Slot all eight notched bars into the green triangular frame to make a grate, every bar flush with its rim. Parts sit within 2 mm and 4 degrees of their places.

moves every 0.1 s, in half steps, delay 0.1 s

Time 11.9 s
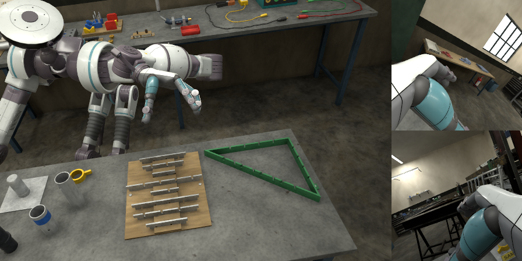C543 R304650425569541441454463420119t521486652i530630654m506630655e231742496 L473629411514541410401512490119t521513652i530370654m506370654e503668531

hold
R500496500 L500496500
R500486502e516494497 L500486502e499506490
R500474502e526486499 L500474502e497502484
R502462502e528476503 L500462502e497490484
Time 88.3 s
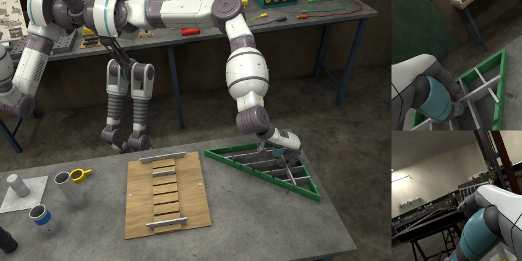C543 R315602451562541433444463426119t521486652i530630654m506630655e270699533 L566714430505600503401505489000t522452653i533431655m509431654e524611530

L500508502
L500506502
hold
hold
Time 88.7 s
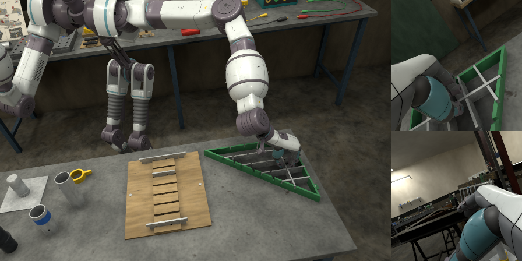C543 R315602451562541433444463426119t521486652i530630654m506630655e270699533 L566716430505600503401505489000t522452653i533431655m509431654e524612529

hold
Lt501485495m500507497
L500502500t500493498i499504499m500504499
Lt500501500i500499500m499500500
Lm500499500
Li500499500
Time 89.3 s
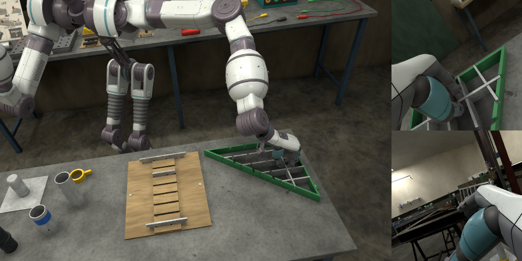C543 R314602451562541433444463426119t521486652i530630654m506630655e270699533 L566716430505600503401506489002t521453653i533430655m508431655e524612529

Lt500500499i500499500m500499500
Lt500501500i500498500m500498500
Lt500504500i500495500m499495500
Lt500505500i500495500
Lt500503500i500497500m500498500
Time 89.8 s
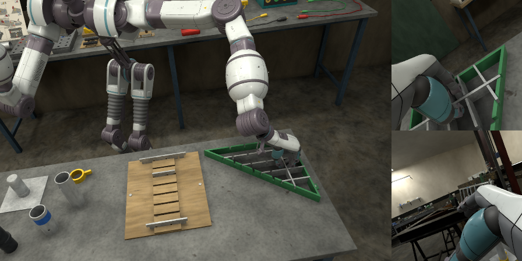C543 R315602451562541433444463426119t521486652i530630654m506630655e270699533 L566716430505600503401505489007t521455653i533428655m509428655e524612529

hold
L500494500
L500482500
L492468496498504500500e505488516
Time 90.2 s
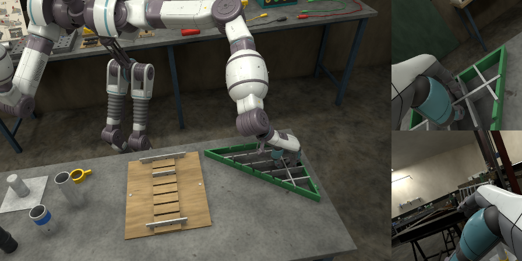C543 R315602451562541433444463426119t521486652i530630654m506630655e270699533 L566716430505600503401505489012t521458653i533425655m508426655e524612529

L479460489498510500500i500501500e505486516
L457464478500518500500e505492516
L434472469500526500500e502492508
L416478458500532500500t500501500
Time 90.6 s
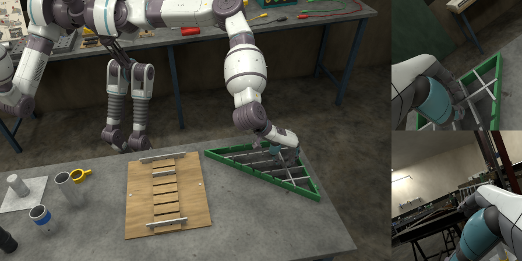C543 R315602451562541433444463426119t521486652i530630654m506630655e270699533 L562709428506600502400506496012t521458653i533426655m508426655e525610532

L406484457500536500500
L399484451498540500500
L399488453500542500500
L399492453500540502500i501500500
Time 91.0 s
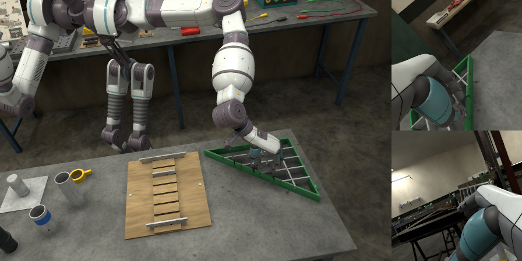C543 R314602451562541433444463426119t521486652i530630654m506630655e270699533 L543705419507600500402506521013t521459653i533426655m508426655e525609532

L401492451498540502500
L399494451498540502500
L399494453498540500500
L401496453498540500500
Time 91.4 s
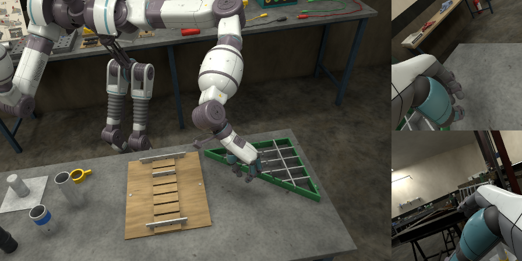C543 R315602451562541433444463426119t521486652i530630654m506630655e270699533 L523703409506600498412506548013t521459653i534426655m508426655e524612529

L401498453498540500500
L401498451500540502500
L399500451500542502500
L399502451498542502500
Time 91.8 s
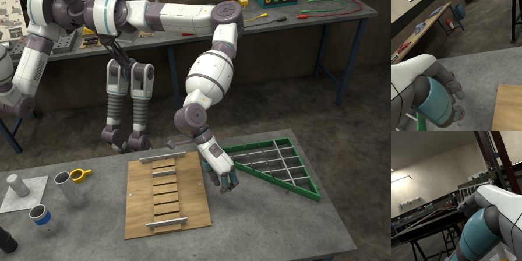C543 R315602451562541433444463426119t521486652i530630654m506630655e270699533 L502702399506600496429507571013t521459653i534426655m508426655e523617524

L401502453498540502500
L401504453498540502500
L401504453498540500500
L404508455498538500500
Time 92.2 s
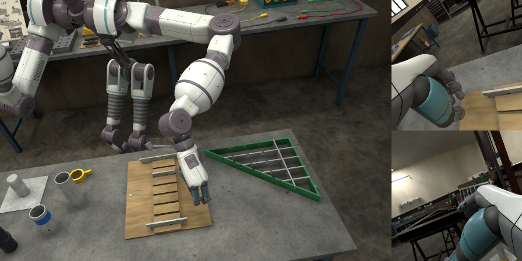C543 R315602451562541433444463426119t521486652i530630654m506630655e270699533 L482702389504600494453507588013t521459653i534426655m508426655e519626517

L410510457498536502500
L422512462498532502500e476530465
L436516469498526502500
L453516476498520502500
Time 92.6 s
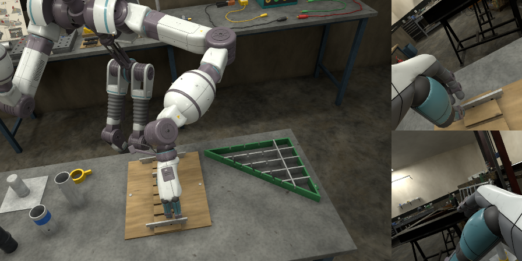C543 R314602451562541433444463426119t521486652i530630654m506630655e270699533 L463704380502600493477507597013t521459653i534426655m508426655e514634509

L469520486500514500500
L484514493
hold
L500502500
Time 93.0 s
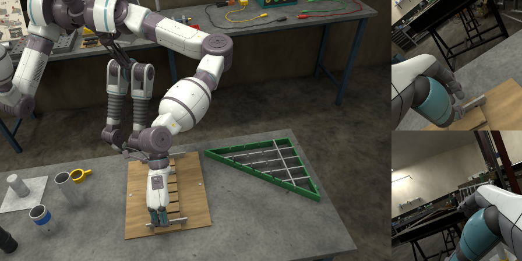C543 R315602451562541433444463426119t521486652i530630654m506630655e270699532 L455707376501600493488507599013t521459653i534426655m508426655e511638505

hold
hold
L500504500
L498512502500502502500
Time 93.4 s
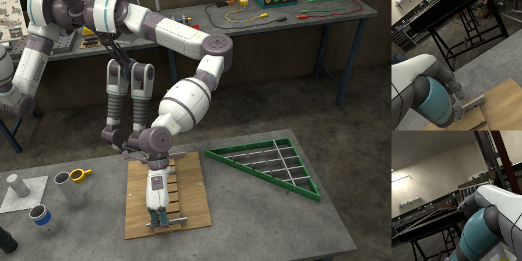C543 R315602451562541433444463426119t521486652i530630654m506630655e270699532 L455708376501600492487508599013t521459653i534426655m508426655e511638505

L498518504
L498520502
L498518500
L500520500
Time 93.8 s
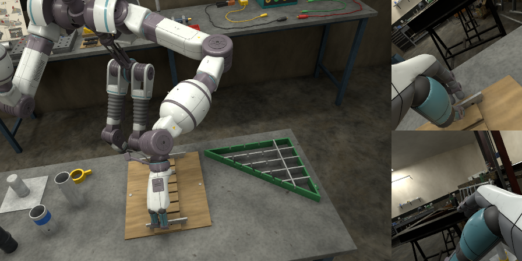C543 R315602451562541433444463426119t521486652i530630654m506630655e270699532 L455711376500600492488508599013t521459653i534426655m508426655e511639505

L500516500
L500512500
hold
hold
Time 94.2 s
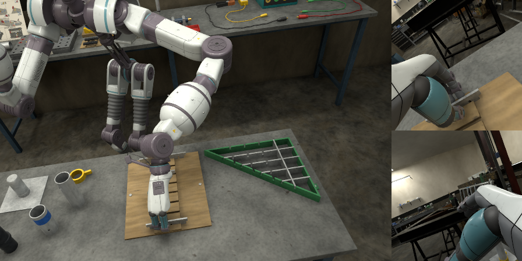C543 R315602451562541433444463426119t521486652i530630654m506630655e270699532 L455714376500600492488507599013t521459653i534426655m508426655e510640505

L500500500
hold
Li500501500
Lt500497500i500505500m501504500
Lt500495500i500506500m501505500
L500500498i500506500m500506500
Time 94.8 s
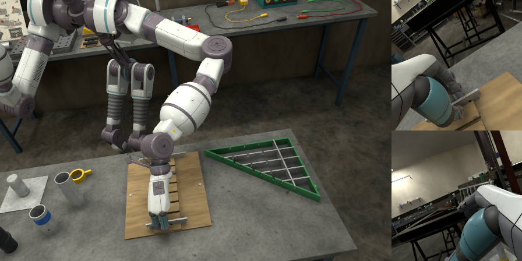C543 R315602451562541433444463426119t521486652i530630654m506630655e270699532 L455714376500600492488508599009t521457653i534428655m509428655e510640505

Lt500496500i499506499m500506499
Lt500501500i499502499m500502499
Lt501493498i499504498m500503498
Lt502486495i499506497m499504497
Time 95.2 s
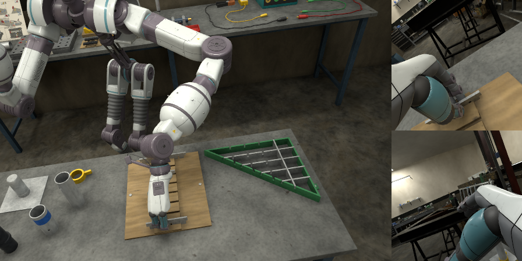C543 R314602451562541433444463426119t521486652i530630654m506630655e270699532 L455714376500600492488508599003t521456653i534433655m509432654e510640505

Lt502482494i498508497m499507497
hold
hold
Li498509497
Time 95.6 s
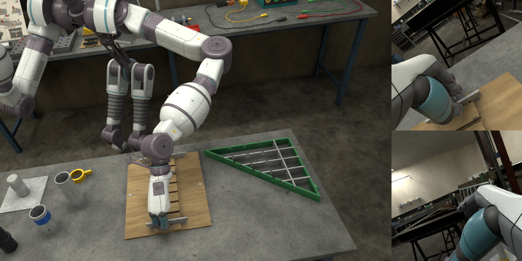C543 R315602451562541433444463426119t521486652i530630654m506630655e270699532 L455714376500600492488508599000t521453653i533432654m509432654e510640505

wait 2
L500492500
L500482500
L504470504500496500500
L513460509500492500500
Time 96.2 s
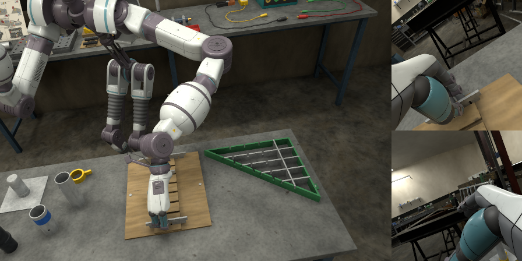C543 R315602451562541433444463426119t521486652i530630654m506630655e270699532 L455712376500600492488508599000t521453653i533433655m509432654e510640505

L525458521502486500500
L540466532502478498500
L552474541500470498500
L561478547500466500500
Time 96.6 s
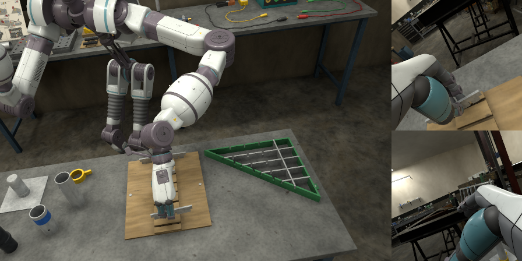C543 R314602451562541433445463426119t521486652i530630654m506630655e270699532 L461705381501600493476507597000t521453653i533433655m509432654e513635508

L567480551502464500500
L567484553502462500500
L567488553502462500500
L567490553502462500500
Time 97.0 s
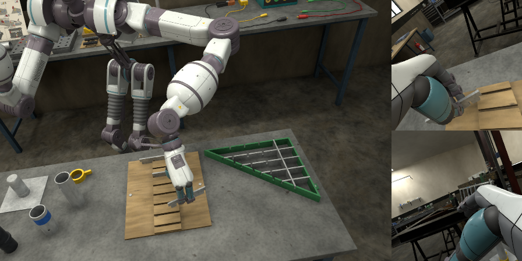C543 R315602451562541433445463426119t521486652i530630654m506630655e270699532 L475701392503600493451507587000t521453653i533433655m509432654e519627516

L567494553502462500500
L567494553502462500500
L567494553502462500500
L569494552502460500500
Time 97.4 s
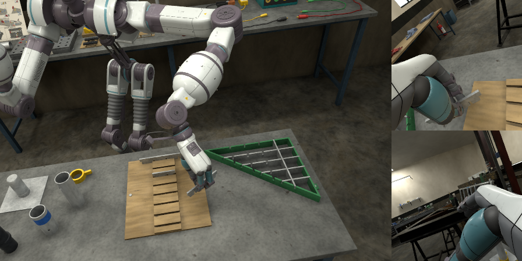C543 R315602451562541433445463426119t521486652i530630654m506630655e270699532 L488700403504600495430506571000t521453653i533433655m509432654e522619523

L567498553502460500500
L567498553504462500500
L567500553504462500500
L569500552502462500500e507480524
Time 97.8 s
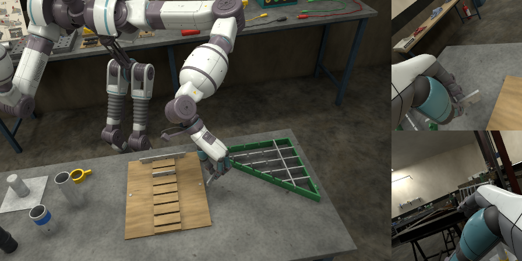C543 R315602451562541433445463426119t521486652i530630654m506630655e270699532 L502699413504600496413505549000t521453653i533433655m509432654e524612528

L569502552502462498500
L567502551502462500500
L567504553502462500500
L567506553502462500500
